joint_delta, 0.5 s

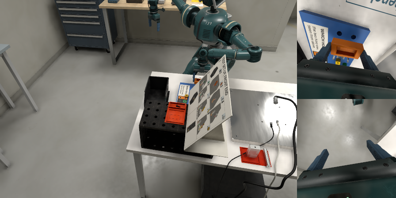R joints -15 127 29 113 127 -84 36, 370 -307 268, 0 0 -100, 0 100 0, 110. L joints 99 68 -104 127 -105 87 -76, 392 305 90, 17 18 -97, -70 71 1, 79. Torso joints 255. Base. Camera 1318 1115 1022, -38 -63 -68, -84 55 -4

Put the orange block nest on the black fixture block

L619582541420590604377490 B500500500
